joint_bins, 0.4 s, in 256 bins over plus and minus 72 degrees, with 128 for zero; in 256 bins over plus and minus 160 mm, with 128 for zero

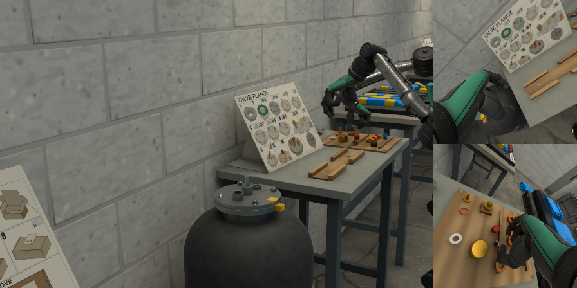R joints 106 2 -121 57 -85 102 -32, 564 -96 47, 0 0 -100, -14 -99 0, 15, tips 17 26 107, 17 68 108, 7 43 74, -10 40 66, -21 39 59. L joints 136 114 -96 137 82 -91 31, 339 399 231, 0 -1 -100, -99 -17 1, 44, tips 15 -17 125, 24 -76 125, 6 -77 125, -10 -40 66, -22 -39 60. Torso joints 250. Base. Camera -524 1799 567, 69 -68 -26, -70 -71 -3

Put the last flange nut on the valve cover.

121 126 126 126 124 122 127 38 128 128 128 128 128 128 128 128 128 128 128 128 128 128 128 128 128 128 128 128 128 128 117 128 128 128 128 128 128 128 128 128 128 128 128 128 128 128 128 128 128 128
